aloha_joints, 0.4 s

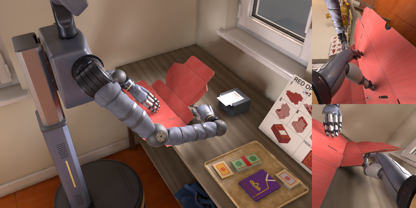R joints 31 25 -21 50 109 -80 -101, 557 -178 763, 10 60 -79, 12 78 61, 0, tips 33 78 94, 28 108 122, 5 40 64, -9 38 59, -22 37 55. L joints -3 24 -44 124 11 -53 -43, 378 15 775, 59 4 -81, -11 99 -3, 96, tips 15 14 122, 22 -107 123, 4 -107 125, -13 -107 122, -28 -104 102. Torso joints 686. Base. Camera -115 -1161 1808, 32 71 -63, 89 -45 -5
[-0.050, 0.419, -0.769, 2.167, 0.188, -0.928, -0.753, 1.00, 0.015, 0.014, 0.122, 0.022, -0.107, 0.123, 0.004, -0.107, 0.125, -0.013, -0.107, 0.122, -0.028, -0.104, 0.102, 0.546, 0.441, -0.359, 0.877, 1.899, -1.392, -1.763, 0.00, 0.033, 0.078, 0.094, 0.028, 0.108, 0.122, 0.005, 0.040, 0.064, -0.009, 0.038, 0.059, -0.022, 0.037, 0.055, 0.686, 0.000, 0.000, 0.000]

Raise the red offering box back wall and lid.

[-0.044, 0.420, -0.779, 2.137, 0.193, -0.938, -0.761, 0.94, 0.023, 0.004, 0.126, 0.030, -0.091, 0.127, 0.004, -0.106, 0.125, -0.013, -0.107, 0.122, -0.028, -0.104, 0.102, 0.474, 0.489, -0.393, 1.082, 1.914, -1.466, -1.688, 0.00, 0.033, 0.078, 0.094, 0.029, 0.111, 0.121, 0.005, 0.040, 0.064, -0.010, 0.038, 0.059, -0.022, 0.037, 0.055, 0.685, 0.000, 0.000, 0.000]
